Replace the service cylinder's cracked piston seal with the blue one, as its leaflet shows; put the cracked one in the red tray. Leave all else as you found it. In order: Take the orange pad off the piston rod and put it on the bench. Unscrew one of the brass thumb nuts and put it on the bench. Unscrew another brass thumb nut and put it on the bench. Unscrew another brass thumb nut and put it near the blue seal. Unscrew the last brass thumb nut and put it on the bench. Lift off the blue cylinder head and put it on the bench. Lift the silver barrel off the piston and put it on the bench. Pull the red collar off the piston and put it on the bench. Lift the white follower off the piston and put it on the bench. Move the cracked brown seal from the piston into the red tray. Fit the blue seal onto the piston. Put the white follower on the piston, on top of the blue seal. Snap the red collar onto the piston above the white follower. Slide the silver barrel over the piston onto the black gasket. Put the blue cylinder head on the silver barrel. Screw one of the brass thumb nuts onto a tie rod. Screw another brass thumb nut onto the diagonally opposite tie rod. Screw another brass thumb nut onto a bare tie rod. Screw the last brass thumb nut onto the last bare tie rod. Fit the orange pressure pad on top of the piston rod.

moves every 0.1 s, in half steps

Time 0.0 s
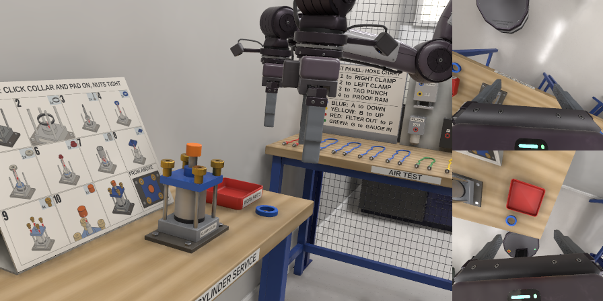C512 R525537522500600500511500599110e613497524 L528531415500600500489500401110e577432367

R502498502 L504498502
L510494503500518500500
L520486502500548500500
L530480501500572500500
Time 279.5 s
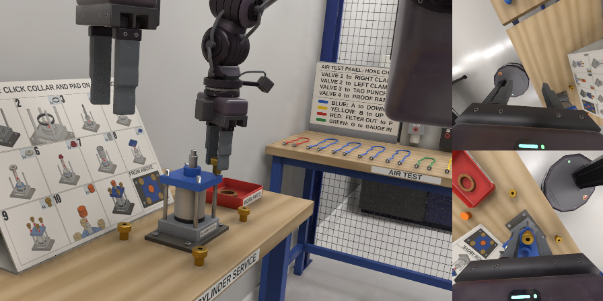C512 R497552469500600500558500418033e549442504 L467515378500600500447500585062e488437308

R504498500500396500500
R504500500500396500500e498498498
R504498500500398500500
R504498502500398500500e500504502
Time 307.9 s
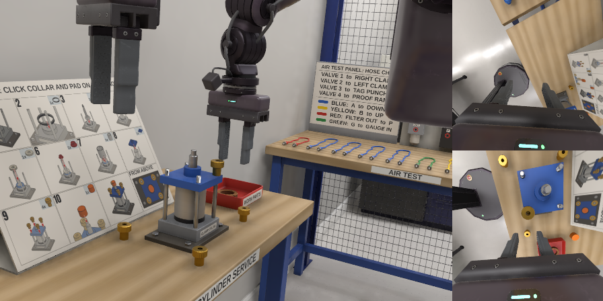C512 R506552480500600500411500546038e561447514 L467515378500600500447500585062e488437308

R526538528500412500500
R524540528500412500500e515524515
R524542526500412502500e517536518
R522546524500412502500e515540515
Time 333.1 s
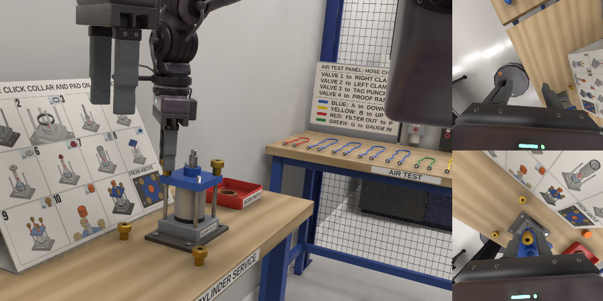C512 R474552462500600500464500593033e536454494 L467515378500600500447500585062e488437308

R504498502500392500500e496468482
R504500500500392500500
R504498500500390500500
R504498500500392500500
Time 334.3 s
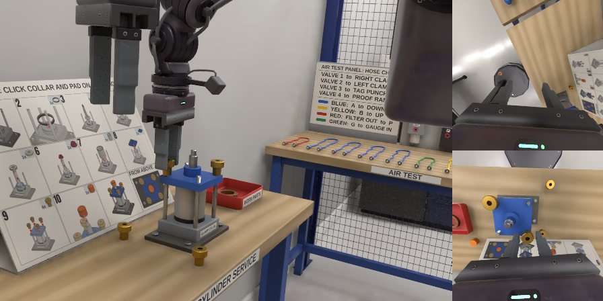C512 R475552462500600500473500404033e535444489 L467515378500600500447500585062e488437308

R504498500500392500500
R502498500500392500500e497498494
R502498500500392500500e498506500
R504500502500392500500e498508502
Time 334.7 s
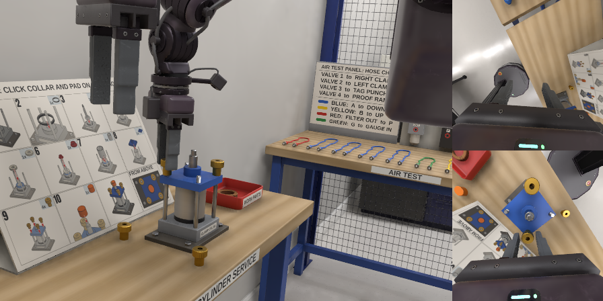C512 R475552462500600500553500415033e535444488 L467515378500600500447500585062e488437308

R504498502500390500500e498502498
R504498500500390500500e498502498
R502498500500392500500e498506500
R502498500498392500500e498506500
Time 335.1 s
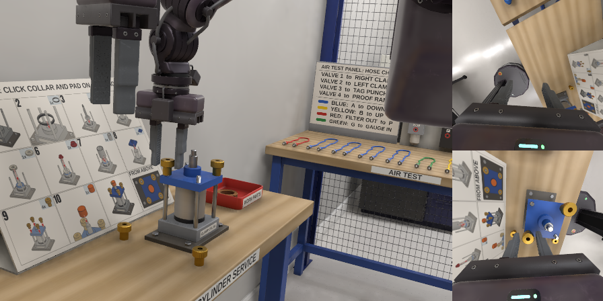C512 R475552462500600500599500483033e535444489 L467515378500600500447500585062e488437308

R504498500498400500500e496502496
R504498502500412500500
R504498500500440500500
R502498500500476500500
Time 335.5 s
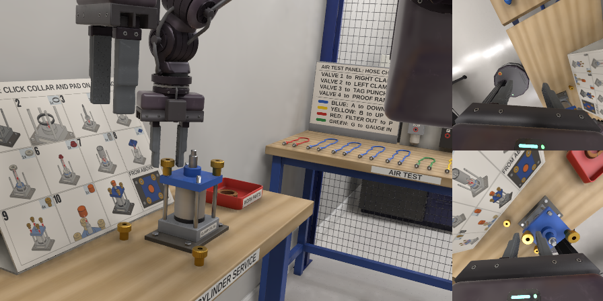C512 R475552462500600500593500536033e535442487 L467515378500600500447500585062e488437308

R502498500
hold
R504500500500500502467
hold
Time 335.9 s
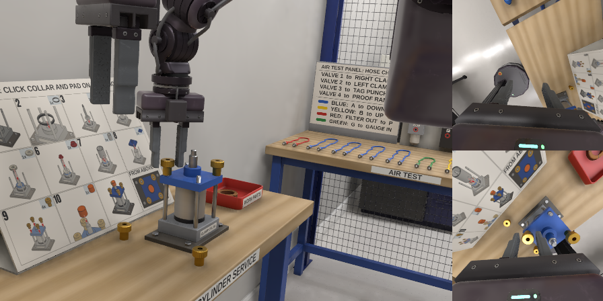C512 R475552462500600500593500538033e535442487 L467515378500600500447500585062e488437308

R504498500500500500500
R502498500
hold
hold
hold
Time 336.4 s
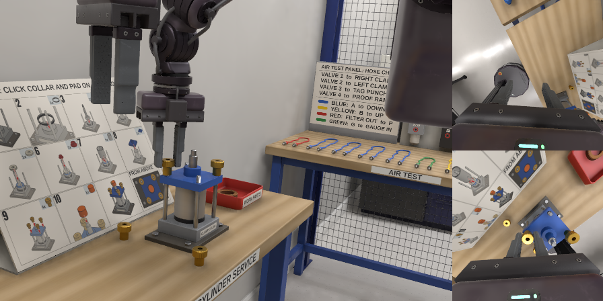C512 R475552462500600500593500538024e535442487 L467515378500600500447500585062e488437308

R502498500500530500500
R502500500500574500500
R502500500500600500500
R502500500500608500500
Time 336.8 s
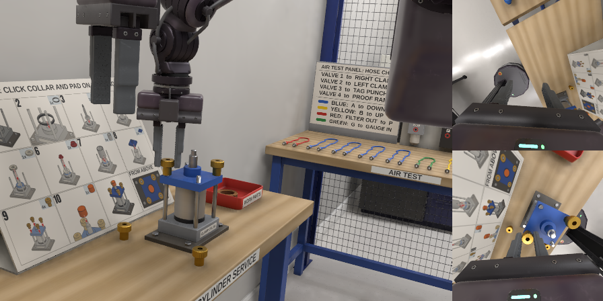C512 R475552462500600500600500492024e535446490 L467515378500600500447500585062e488437308

R502500500500610500500
R502500500500610500500
R502500500500610500500
R500500500500610502500
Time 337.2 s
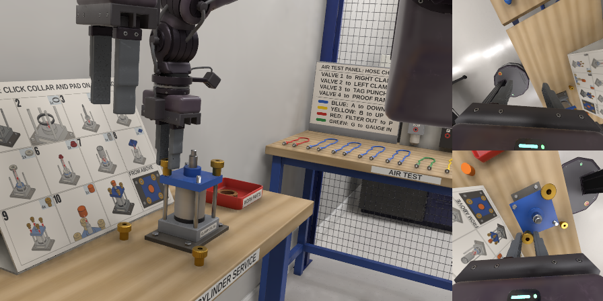C512 R475552462500600500569500428024e536453494 L467515378500600500447500585062e488437308

R500500500500610502500
R500500502500610502500e499524506
R500500502500610502500e498508500
R500500502500610502500e498500498
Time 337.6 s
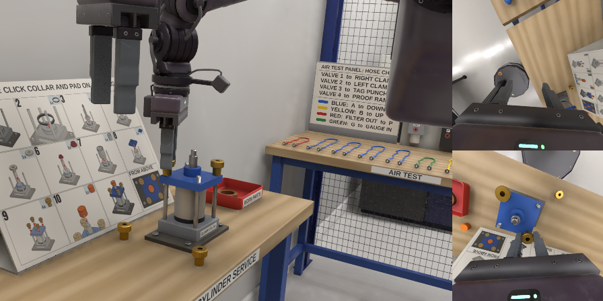C512 R475552462500600500493500400024e536457495 L467515378500600500447500585062e488437308

R500500502500610502500e498502498
R500500502500610500500e498502498
R500500502500610500500e498504498
R500500502502610500500e498502498
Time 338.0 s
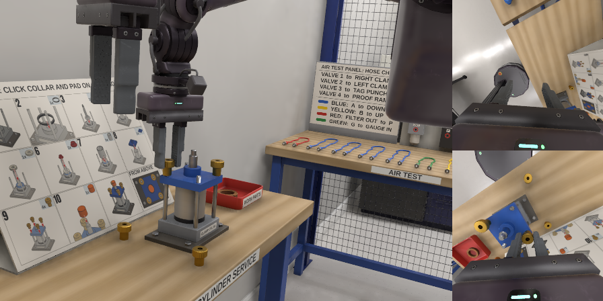C512 R475552462500600499415500447024e536457495 L467515378500600500447500585062e488437308

R502500502502610500500e498502498
R502500502502610500500e496500496
R502500502502610500500e496500496
R502500502500610500500e496502496
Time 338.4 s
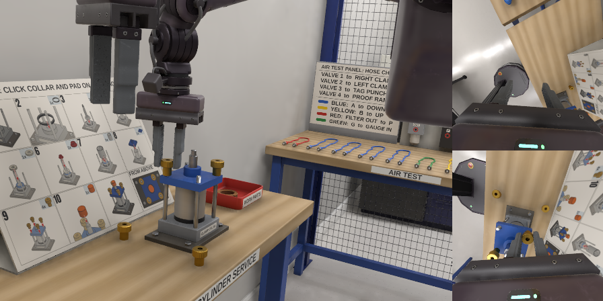C512 R475552462500600500401500517024e536457495 L467515378500600500447500585062e488437308

R502500502500610500500e498504498
R502500502500610500500e498504498
R502500502500610500500e496500496
R502500502500608500500e498500498
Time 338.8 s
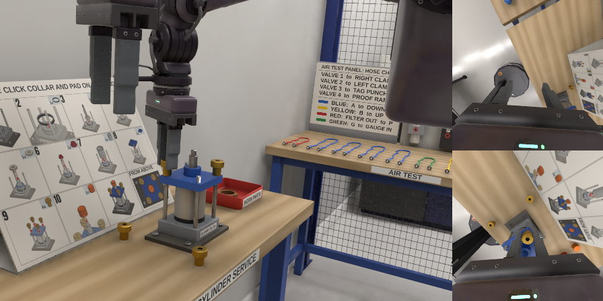C512 R475552462500600500456500590024e536457495 L467515378500600500447500585062e488437308

R502500502500600500500e497496494
R502500502500588500500
R502500502500562500500
R502500502500526500500
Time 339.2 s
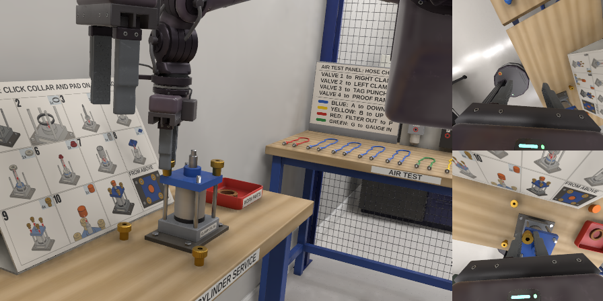C512 R475552462500600500518500598024e536458496 L467515378500600500447500585062e488437308

R502500502500506500500
hold
R502500502500500500510
hold
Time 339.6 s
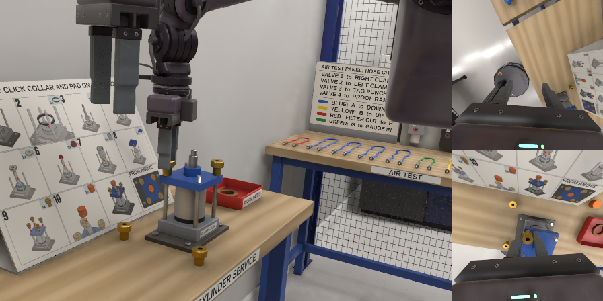C512 R475552462500600500521500598024e536458496 L467515378500600500447500585062e488437308

hold
hold
R504500500500498500500
R506498501500470500500
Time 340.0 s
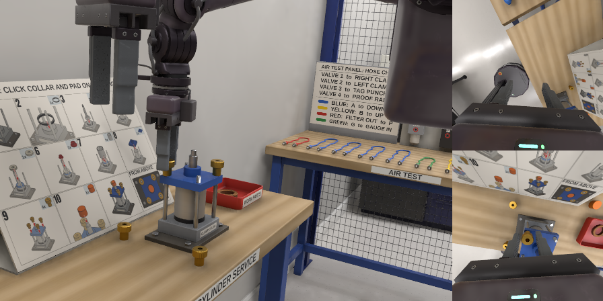C512 R474552462500600500518500598034e536458496 L467515378500600500447500585062e488437308

R506498501500426500500e497482492
R504498498500400500500
R502498500500392500500e495470484
R502498500500390500500
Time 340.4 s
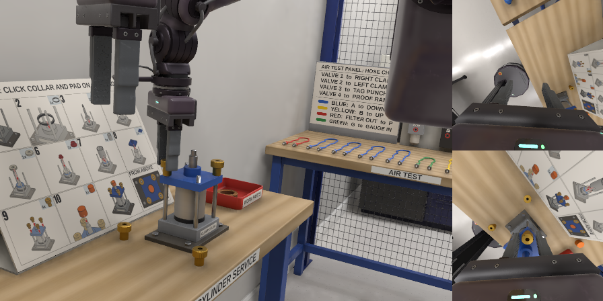C512 R475552462500600500445500584034e536453494 L467515378500600500447500585062e488437308

R502498500500392502500
R504498500500392500500e497472484
R504498502500392500500
R504498502500392500500
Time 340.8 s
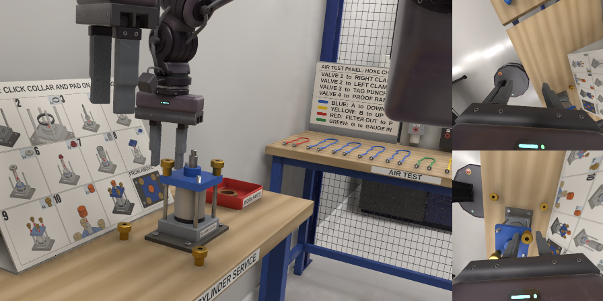C512 R475552462500600500401500516034e535447490 L467515378500600500447500585062e488437308

R504498500500392500500e497484486
R502498500500392500500e497494492
R504498500500392500500e496500496
R504498502500392502500e498502498
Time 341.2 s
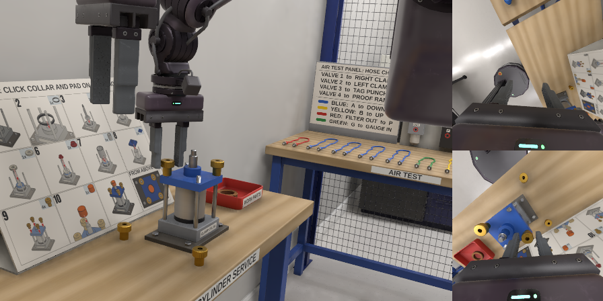C512 R475552462501600500416501446034e535444488 L467515378500600500447500585062e488437308

R502498502500392502500e498506500
R502498500500392500500e496506498
R504498500500390500500e496502496
R504500500500392500500e496502496
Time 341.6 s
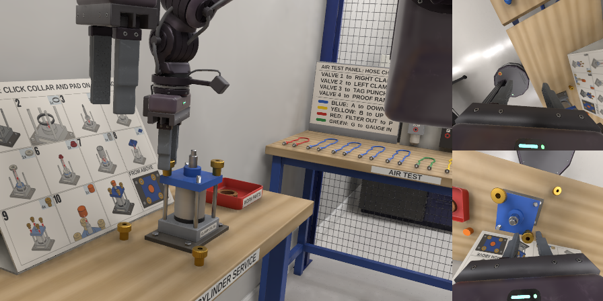C512 R475552462500600500494500400034e535444489 L467515378500600500447500585062e488437308

R502498500500392500500e496502496
R502498500500392500500e496502496
R504498500500392500500e496502496
R504498500500390500500e498502498
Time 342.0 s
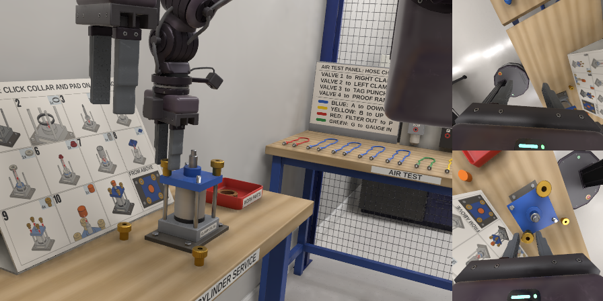C512 R475552462500600500570500428034e535444488 L467515378500600500447500585062e488437308

R504498502500390500500e498506500
R502498502500392500500e496504498
R502500500500392500500e496502496
R504500500500400500500
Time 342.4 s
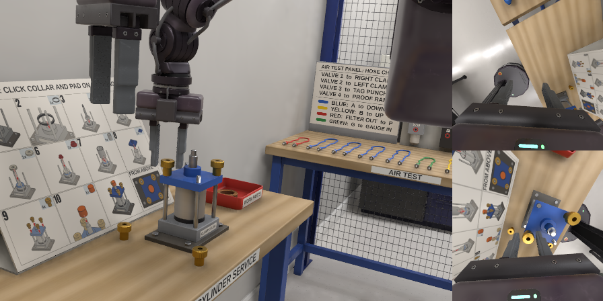C512 R475552462500600500600500503034e535444488 L467515378500600500447500585062e488437308

R504498500500412500500
R502496500500440500500
R504498500500476500500
hold
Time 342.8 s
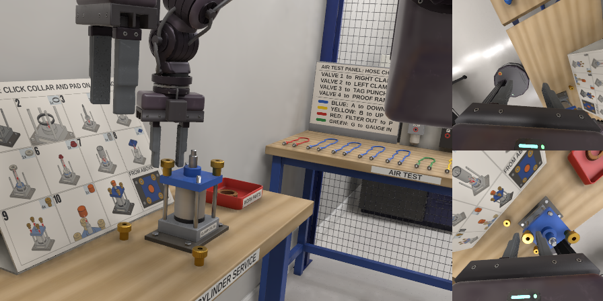C512 R475552462500600500593500538034e535440486 L467515378500600500447500585062e488437308

hold
hold
hold
R502498500500500500466
hold
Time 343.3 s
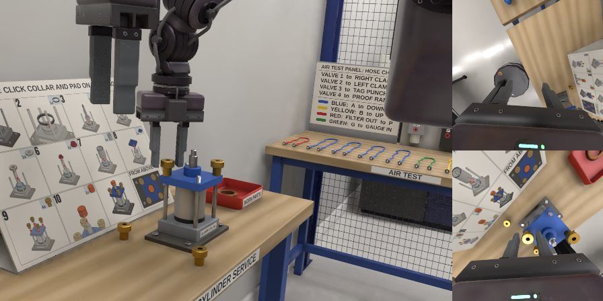C512 R475551462500600500593500538034e535441486 L467515378500600500447500585062e488437308

hold
R504500500
hold
hold
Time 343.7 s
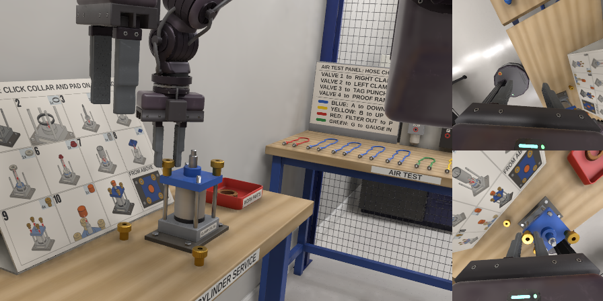C512 R475551462500600500593500538024e535441486 L467515378500600500447500585062e488437308

R502500500498510500500
R502500500498550500500
R502500500500590500500
R502500500500606500500
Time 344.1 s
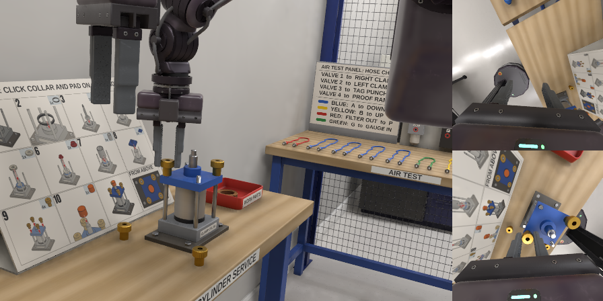C512 R475552462500600500600500502024e535444488 L467515378500600500447500585062e488437308

R502500500500610502500
R502500500500610502500
R500500500500610500500
R500500500500610500500
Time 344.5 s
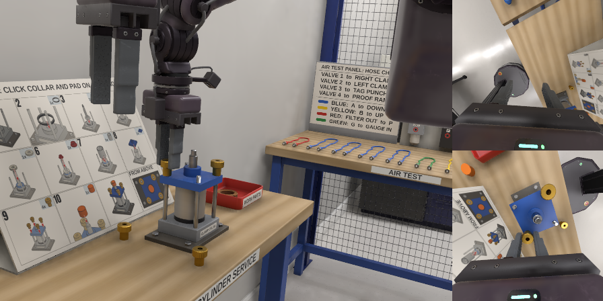C512 R475552462501600500569500427024e535451493 L467515378500600500447500585062e488437308

R500500500500610502500
R500500500500610502500
R500500500500610502500
R500500502500608502500e498508500
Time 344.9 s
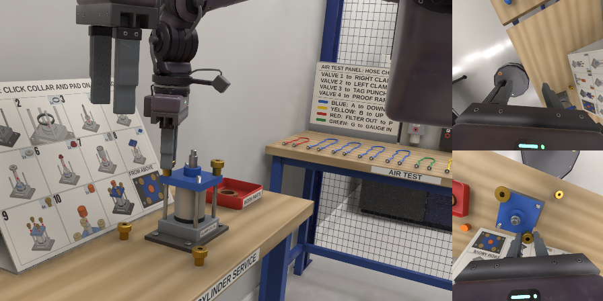C512 R475552462501600500482500402024e536457495 L467515378500600500447500585062e488437308

R500500502500608502500e497494494
R500500502502610502500e496502496
R500500502502610500500e498510500
R500500504500610500500e496502496
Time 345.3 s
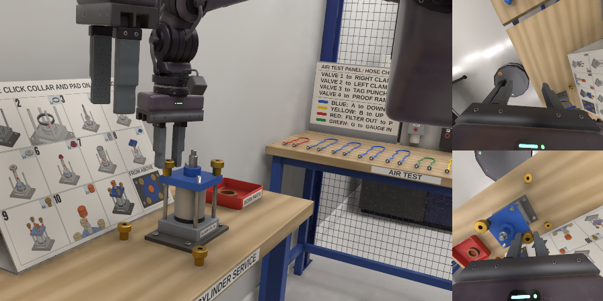C512 R475552461500600500415500447024e536457495 L467515378500600500447500585062e488437308

R500500504500610500500e497494494
R500500504502610500500
R502500504502610500500e496502496
R502500504500610500500e497494494
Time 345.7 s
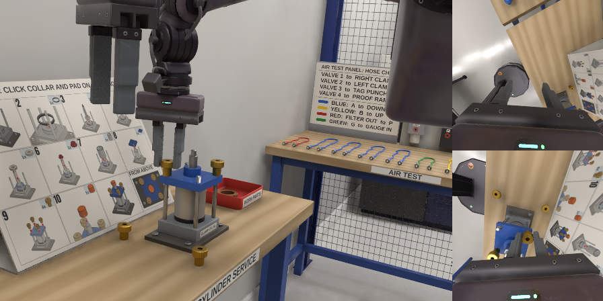C512 R475552461500600500404500527024e536457495 L467515378500600500447500585062e488437308

R502500504500610500500e496500496
R502500504500610500500e498508500
R502500504500610500500e496502496
R502500502500610500500e497496494
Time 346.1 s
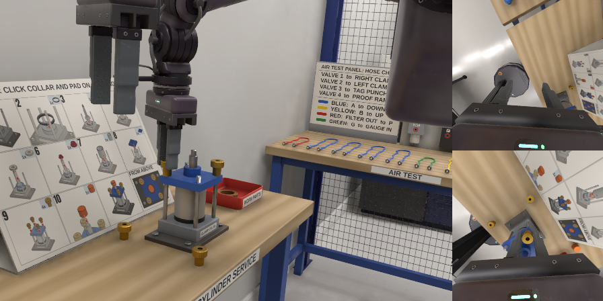C512 R475552462500600500455500589024e536457495 L467515378500600500447500585062e488437308

R502500502502608500500
R504500502500596500500e498508500
R504500502500580500500e498494496
R504500502500546500500
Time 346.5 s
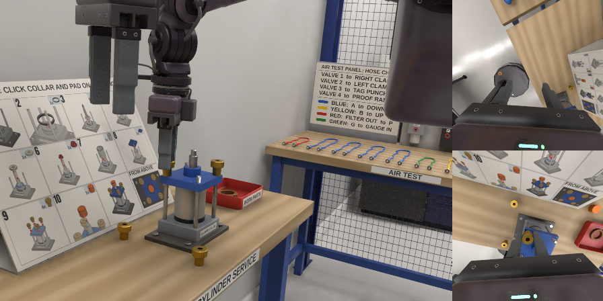C512 R474552462500600500515500599024e536457495 L467515378500600500447500584062e488437308

hold
hold
R504500500500502500514
hold
hold
